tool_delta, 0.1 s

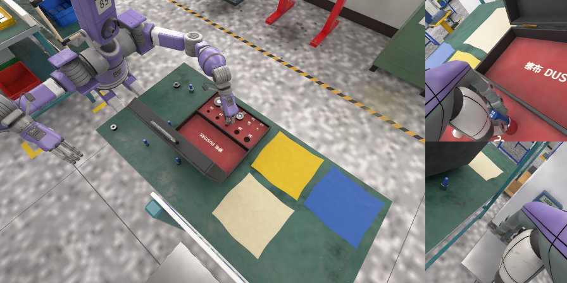R -539 677 314, 0 100 0, 86 0 -52, 96, tips 15 -12 123, 21 106 124, 4 106 125, -13 107 122. L 65 848 545, 1 100 -2, -41 2 91, 5, tips 15 -36 124, 24 -55 125, 6 -57 125, -10 -43 56. Base. Camera 919, -1 89 45, 100 1 0

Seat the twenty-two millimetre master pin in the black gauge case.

R500500500t500500500 L500500503500500500495t501484495i498508497m499509496r500500500 B500500500
